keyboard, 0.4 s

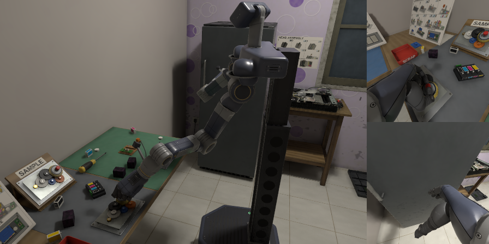R 321 597 2013, -33 84 42, 79 0 61, 96, tips 15 -12 123, 21 106 124, 4 106 125, -13 107 122, -28 104 102. L -237 675 819, -36 88 31, 65 -1 76, 4, tips 18 -33 107, 18 -59 108, 6 -45 62, -10 -43 56, -22 -42 51. Base. Camera 733, 0 40 92, 100 -1 0

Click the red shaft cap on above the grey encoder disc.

L> thumb 1 6 3 index -1 -6 3
